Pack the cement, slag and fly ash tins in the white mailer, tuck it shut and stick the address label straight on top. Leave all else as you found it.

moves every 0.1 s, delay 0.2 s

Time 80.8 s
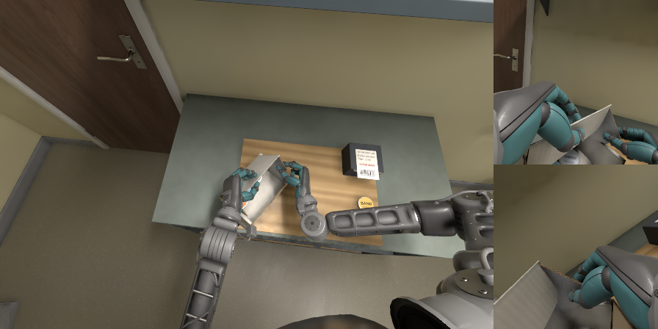C568 R535671316429536560562493578000t514540624i523552626m505552624r490544556e631614266 L512655298561563547540527412013t517465622i520438624m504436624r488437621e466646167

Rt500498500i500503500m500503500 Lt497504500i500499500
Rt500496500i500507501m500505500 Lt497503500
Rt501488499i501517500m500514500r500498503 Li500499500r500499500
Rt502484499i500514499m501514501r500499505 L499501500
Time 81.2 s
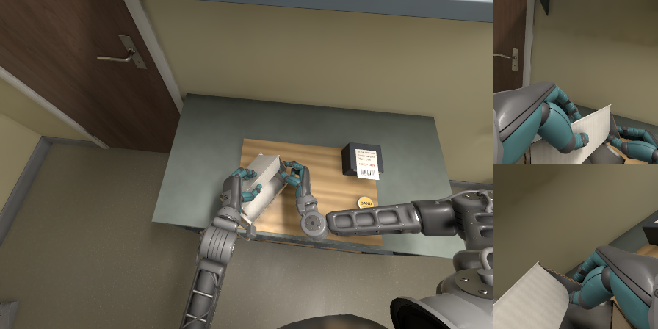C568 R535671316429536560562493578001t513537625i523554626m505553625r490544556e631614266 L512655298561563547540526412024t519474624i521435625m504435624r488436622e465646167

Rt502484499r500499505 Lm500499501
Rt503488499r500499506 Lt497500500i500499501
Rt503492500i501500500r500499505
Rt503496500r500498504 Lt497500500
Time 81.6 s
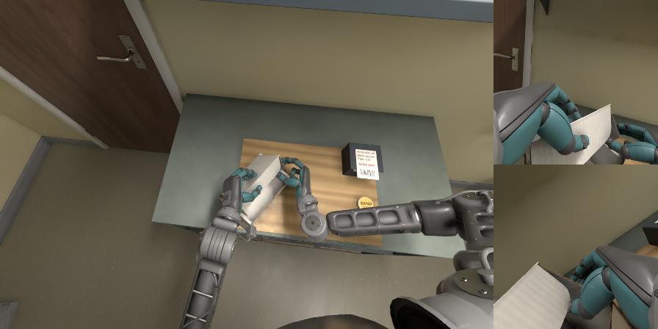C568 R536671316429536560562492578026t514526624i523568626m505566625r490542559e631614266 L512655298561564547540526412027t518476624i521434625m504434624r488435622e465646167

Rt502499501r500499502
R500499499t502501501
R502498497t502502501
R505497496t502503501
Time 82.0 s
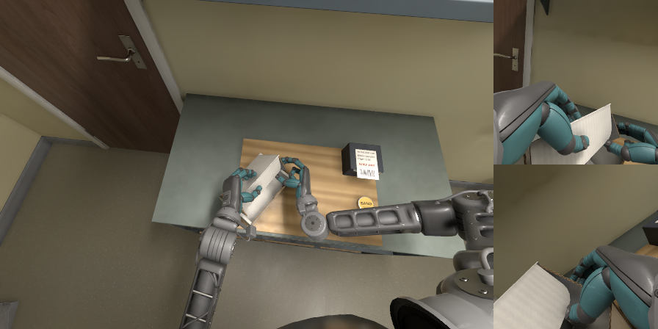C568 R536671316429536560562492578035t515518623i524569625m506568625r490540565e631614266 L512655298561564547540526412029t518477624i521433626m504433625r488435622e465646167

R511495491t502504501
R518492486500501499500t502504501 Lt497499500
R527493483501501494500t502504500
R534496484503502488500t501503500
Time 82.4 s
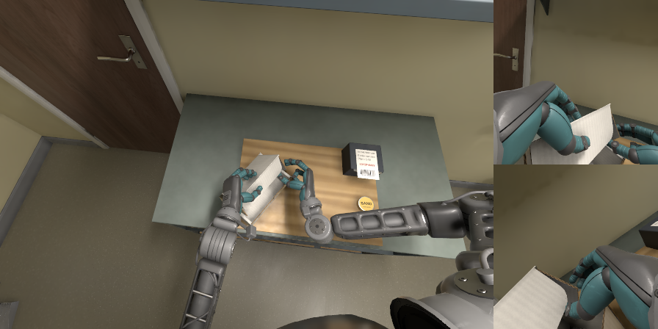C568 R539669313429536560562492578032t515521625i524569625m506568625r490540566e633612265 L512655298562564547540526412030t519478624i521433626m504433625r488435622e465646167

R540501486505503481500t499502500 L501502500502501502500
R544505489507503476500 L502503498504501505500
R547509491508503474500 L504506496505501507500
R549511493508503473500 L507508495507502508500
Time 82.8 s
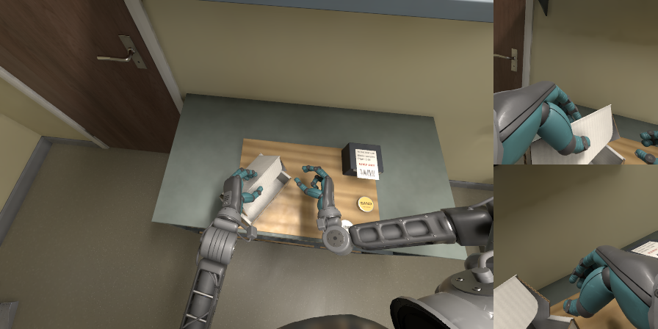C568 R555668306440547565561474575029t516524625i524569625m506568625r490540566e640604262 L512656297561564547539528412031t519479625i521433626m504433625r488435622e465646167

R549512494507503473500 L507509495509502509500
R549513495507504473500 L507510495509502510500
R550513495507504473500e503494499 L507510495509502510500
R550513495507503473500 L506510495509502510500
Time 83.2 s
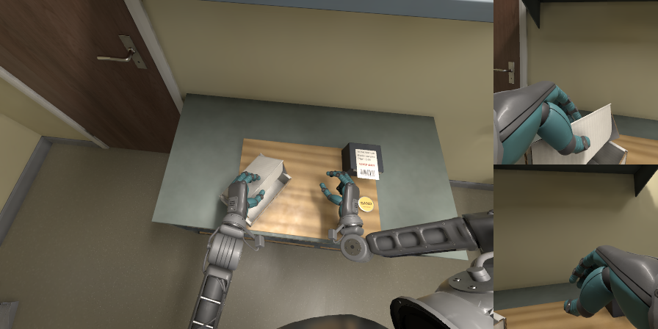C568 R574673304462558572550447569029t516525625i524569625m506568625r490540566e644598260 L514659296555566552534539415030t519479625i521433626m504433625r488435622e467645164

R549513497507503474500 L505511496509502510500
R549514496506503474500 L504512496509502509500
R542512496505503477500 L504512496510502509500
R534510497504503481500 L504512497509501510500
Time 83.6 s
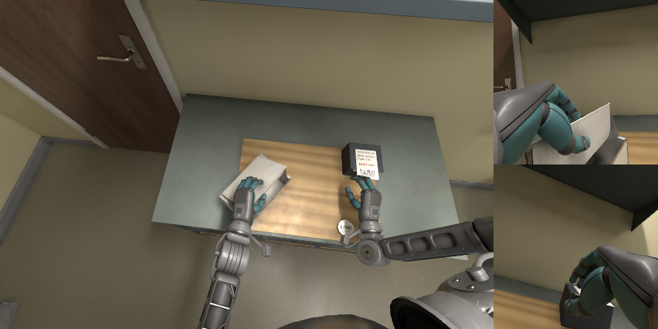C568 R600679302492559581523422559029t516525625i524569625m506568625r490540566e645596259 L517664293546566560524555420031t519479625i521433626m504433625r488435622e471644160

R522507499502502489500 L503511498508500509500
R509503500501501496500 L502508498506500506500
L501505500504500504500
R498500500
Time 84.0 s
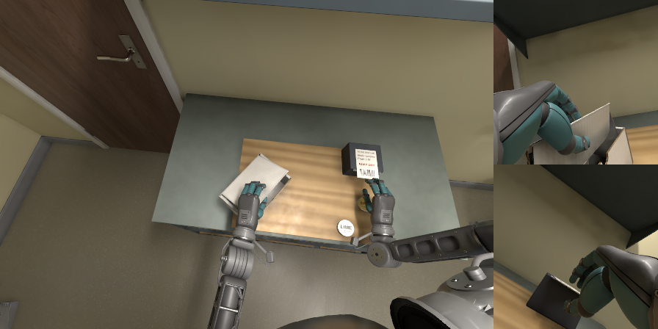C568 R614682301508554583506416554029t516525625i524569625m506568625r490540566e645597257 L519668292538564567516567427031t518479625i521433626m504433625r488435622e478641157

L499500501
hold
hold
L499500500499500498500t499499500
L499500497497500496500t500501500i500499500m500499500
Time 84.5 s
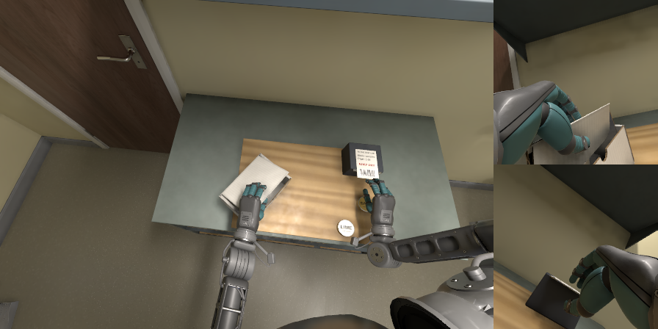C568 R614682301508554584506416554029t516525625i524569625m506568625r490540566e645597257 L519669292537563568514569429031t518479625i521433626m504433625r488435622e481640156

L499500493495499495500t500503500i500497500m500497500r500497500
L499500491494499493500t499504500i500495500m500496500r500496500
L501500490494499493500t497506500i500492500m500492500r500493499
L504499492495500494500t496505499m500493499r500492499
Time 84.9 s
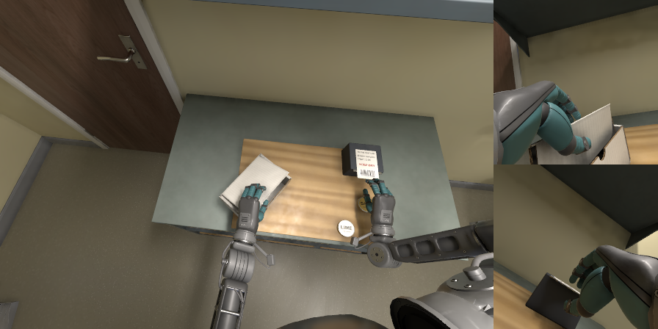C568 R614682301508554584506416554029t516525625i524569625m506568625r490540566e645597257 L519669290540564565519564426036t520481625i521431626m504430626r488431622e480640155

L507499493495501494500t495503499m500494499r500492499
L508498494495501494500t498498500m500499500r500495499
L509499494495501494500t499496500m500501500
L510502494495501495500m501503500
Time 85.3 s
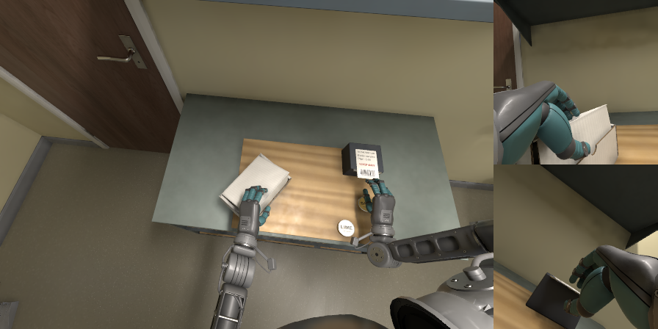C568 R614682301508554584506416554029t516525625i524569625m506568625r490540566e645597257 L521669286547565560525556421049t515487624i521424626m504421625r487420621e478640153

L510507494495501495500m501504500r500502500
L509513495496500496500m501505499
L507515496498500497500r500504500
L504515497m500501500r500505500
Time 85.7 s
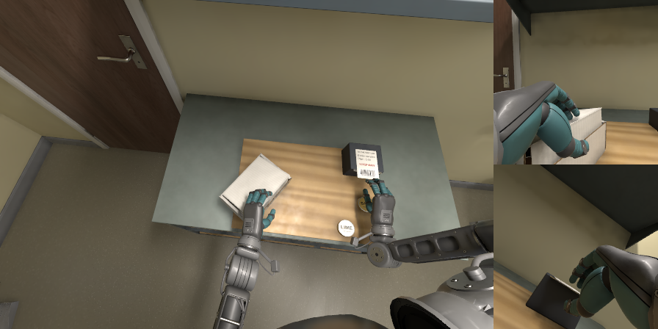C568 R614682301508554584506416554029t516525625i524569625m506568625r490540566e645597257 L525670284552565555528548417045t515483624i521424626m504423626r487418621e477640152

L502513499499500499500m499499500r501506500
L501511499r500506500
L501507499r500506500
hold
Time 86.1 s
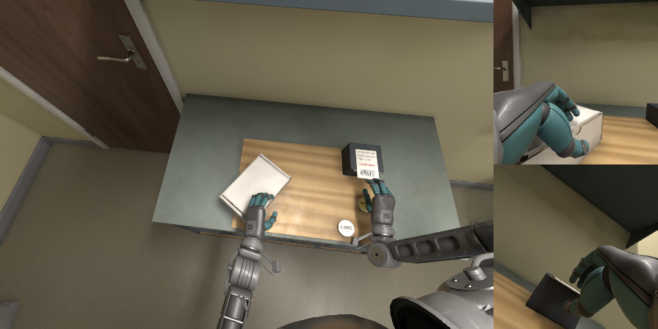C568 R614682301508554584506416554029t516525625i524569625m506568625r490540566e645597257 L527676283554564554529546416044t515483624i521424626m504424625r488421621e479639152

L500501500r500505500
hold
Lt500498500i500503499m500502500r500505500
R501500503 L500493499499501499500t500496500i500506499m500504500r500506500
R501500508 L499483499499502499500t500496500i500505500m500504500
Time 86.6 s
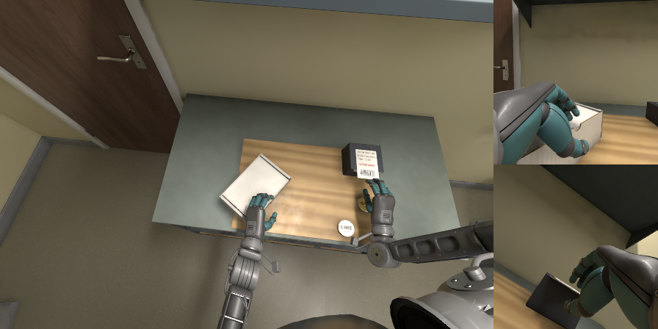C568 R614682301508554584506416554029t516525625i524569625m506568625r490540566e645597257 L527677283554564554529546416044t515483624i521424626m504424625r488423622e479639153

R502500512 L488476499501507497500t500496500i500504500m500504500r500505500
R502499514 L476476495501513494500t500496500i500504500m500504500r500504500
R500500514 L464480490501516493500i500504500m500504500
R500500511 L457485486501517492500t500496500m500504500
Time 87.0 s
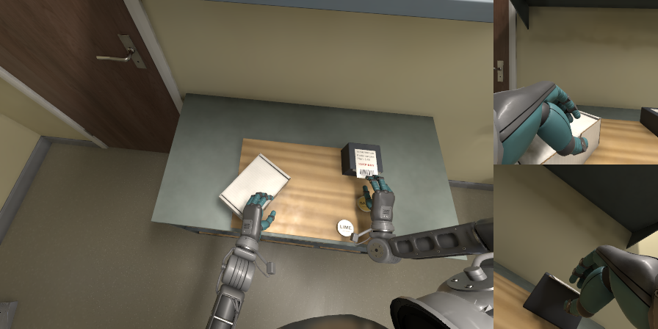C568 R614682304508554584506416554029t516525625i524569625m506568625r490540566e645597258 L525671282558563552526545415035t515479624i521429625m504428625r488429622e470641153

R502500509 L455489484501517491500t500499500i501500500m501500500
R502500508 L454493484501515492500t501489498i500505499m500502500
R501500507500500499500 L458495485501512494500t500499500i500501500m500500501
R501500504 L472497489501507496500t500491498i499505499m500503499
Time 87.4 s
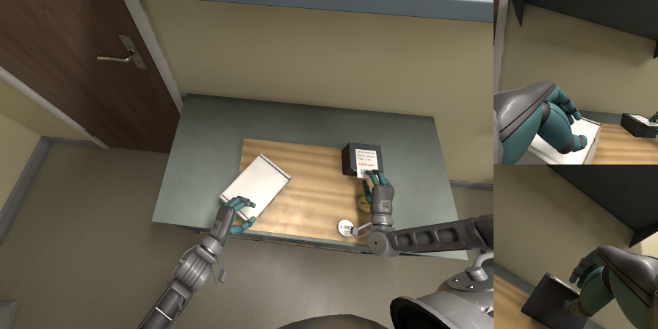C568 R615682310508554584506416554029t516525625i524569625m506568625r490540566e645596259 L507664274577554534508545411027t515475624i521433625m504432625r488432622e425638163

L489499495t499504501i500498501m500501500
Lm500500501
Lm500499501
Rt499504500i500497500m501497500
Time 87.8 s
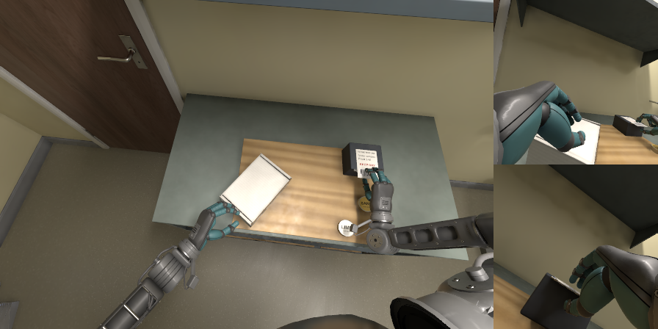C568 R615682311509554584505416554029t516525625i524569625m506568625r490540566e645596259 L498662270582550527502546411020t515470624i521435625m504434625r488432622e406626167

Rt499507500i500495500m501495500
Ri500495500m500495500
Rt500506500i500494500m500495500
Rt500506500i500495500m500495500
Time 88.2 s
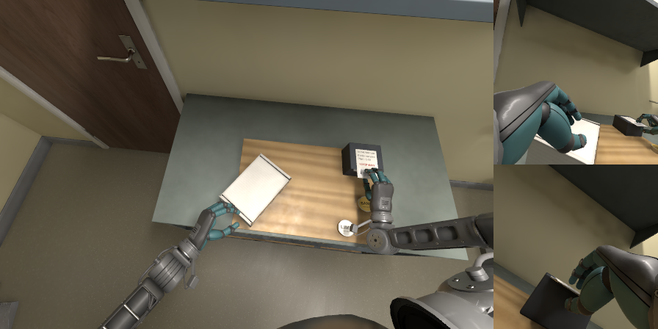C568 R615682311509554584505416554021t515529625i524565626m507565625r490540566e645596259 L498663270582550527502546411025t515473624i521434626m504433626r488432622e406626168

Rt500506500i500494500m500495500
Rt500506500i500494500m500494500
Rt500506500i500494500m500494500
Rt500505499i499498499m500499499
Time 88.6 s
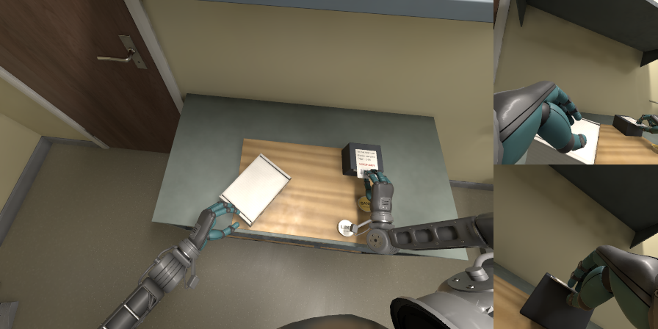C568 R615682311509554584505416554008t515536625i524559626m506559626r490540566e645596259 L498663270582550527502546411025t515473624i521434626m504433626r488432622e406626168

Rt501507497i499496498m500497498
Rt501508496m499496497r500500498
Rt501506498m499495498r500500497
Ri499495498
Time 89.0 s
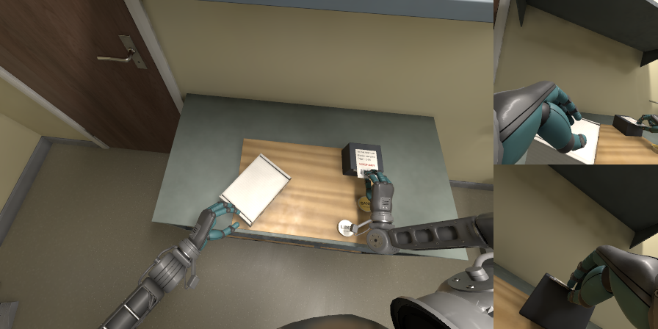C568 R615682311509554584505416554003t515540624i524557626m507559626r490540566e645596259 L498663270582550527502546411025t515473624i521434626m504433626r488432622e406626167

Ri498494498m500495498r500501498
Rt501506498m500494497r500501498
Rt501507497i498493498m500493497r500501498
Rt501508497r500500497
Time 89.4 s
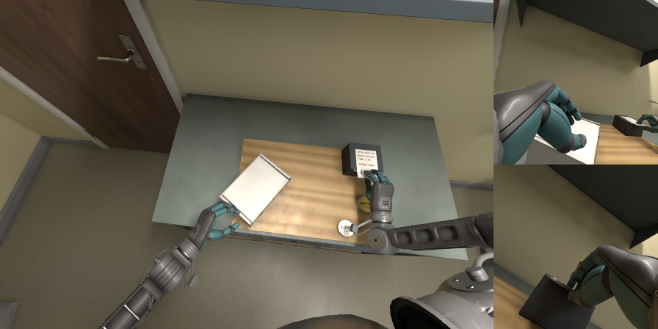C568 R615682311509554584505416553001t515541624i524557625m506558625r490541562e645596259 L498663270582550527502546411025t515473624i521434626m504433626r488432622e406626167

Rt501508497i499492497m499492497r500501497
Rt501509497
R500498498t501510496i499492497m499492496r500501498
R500493495t501511496i498492497m500491496 L499500500
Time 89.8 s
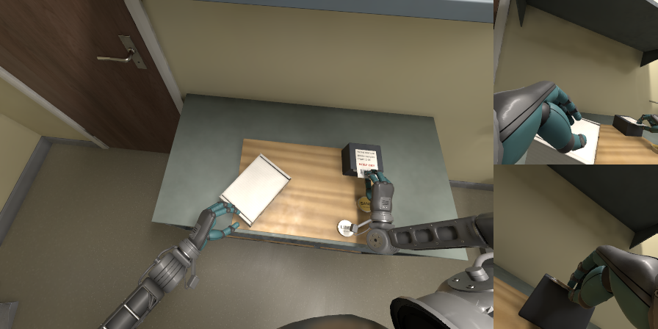C568 R615682312509554584505416553000t515542623i524556625m506558625r490542559e645596259 L498663270582550527502546411025t515473624i521434626m504433626r488432622e406626167

R499485491499499500500t501511496i498491497r500501498
R498477485m500494497 L499500500
R499467483499496500500t501511496
R498459484499492500500m499495498 L499500502
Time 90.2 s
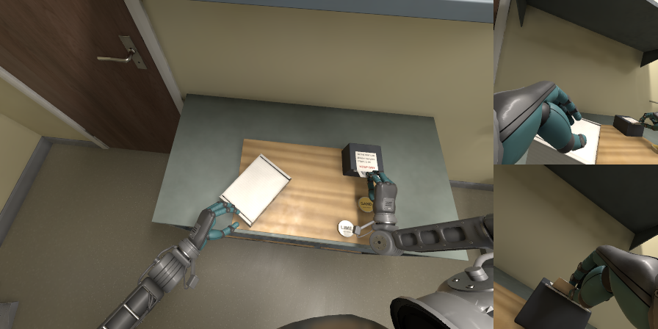C568 R615677309508554584505416554000t515543623i523554625m506554624r490543557e646593259 L498663270582550527502546411025t515473624i521434626m504433626r488432622e406626168

R492461485499485500500t501512495
R483468487499478501500 L499501501
R475477491500473501500
R470484495500471501500 L499500501
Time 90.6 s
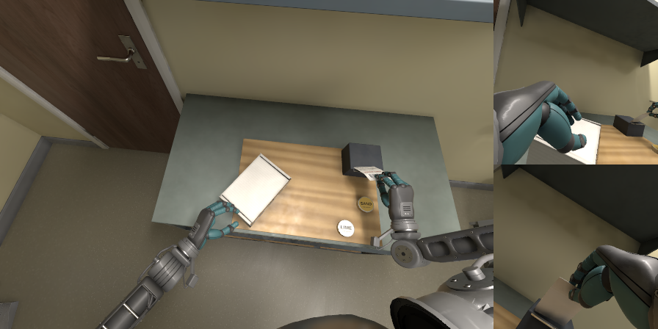C568 R611661302495556583496417556000t515543623i523553625m506554624r490543556e650576259 L498663271582550527502546411025t515473624i521434626m504433626r488432622e405626168

R465490497501471502500 L499500501
R461494498501471502500 L498500501500499500500
R457496499502471502500
R455497500503472502500 L499500501
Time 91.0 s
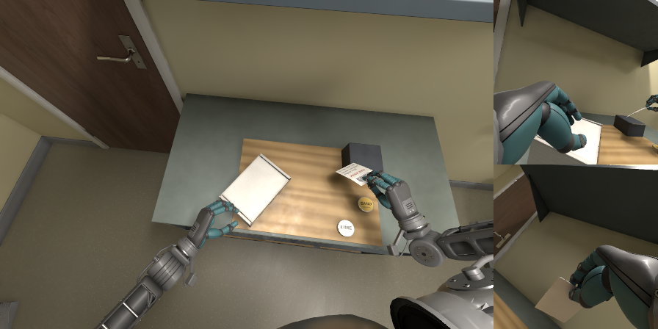C568 R596655299460555573475417550000t515543623i523553625m506554624r490543556e650566260 L497663271582550528502546411025t515473624i521434626m504433626r488432622e405626168

R453499501503472502500t500512495
R451500502502472503500 L499500501
R465500502501480502500
R486500502501491500500
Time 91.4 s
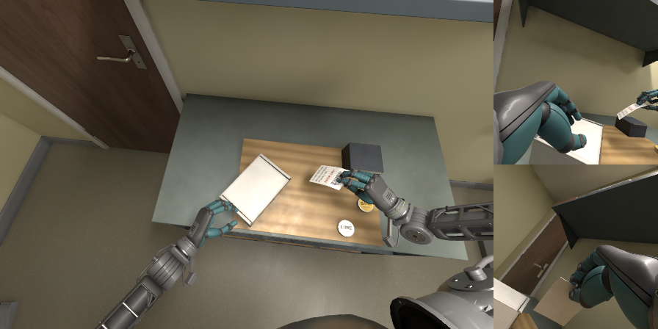C568 R578653298435552555461415535000t515543623i523553625m506554624r490543556e650567261 L497663272582550528503546411025t515473624i521434626m504433626r488432622e405626168

L500500500
R501500500
R499500500
R484500501501492501500
